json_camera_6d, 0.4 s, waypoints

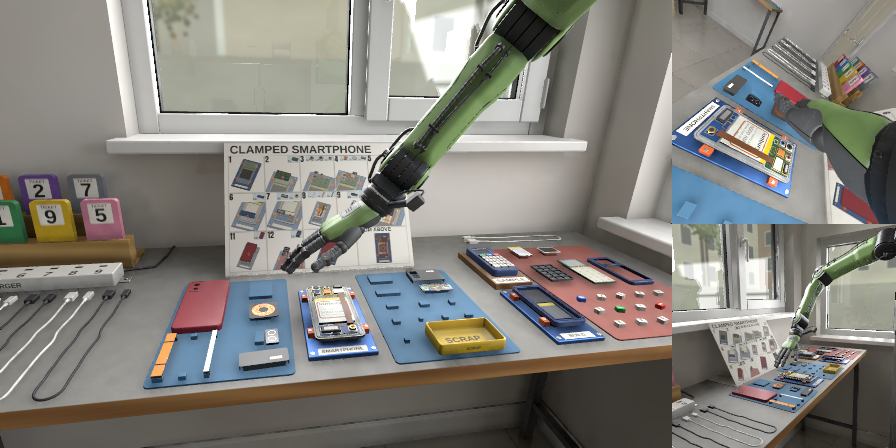R 7 94 704, -5 95 31, -99 -1 -13, 30, tips 65 96 78, 24 137 104, 1 146 109, -17 131 110. Base. Camera 375, 2 -95 -32
{"arm": {"position": [0.007, 0.094, 0.704], "rotation": [0.118, 0.315, -0.942, -0.992, -0.013, -0.128], "gripper": 0.030, "thumb": [0.065, 0.096, 0.078], "index": [0.024, 0.137, 0.104], "middle": [0.001, 0.146, 0.109], "ring": [-0.017, 0.131, 0.110]}, "base": [0.000, 0.000, 0.000]}

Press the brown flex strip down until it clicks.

{"arm": {"position": [0.007, 0.094, 0.704], "rotation": [0.118, 0.315, -0.942, -0.992, -0.013, -0.128], "gripper": 0.000, "thumb": [0.050, 0.077, 0.088], "index": [0.016, 0.074, 0.129], "middle": [0.004, 0.064, 0.115], "ring": [-0.014, 0.077, 0.119]}, "base": [0.000, 0.000, 0.000]}
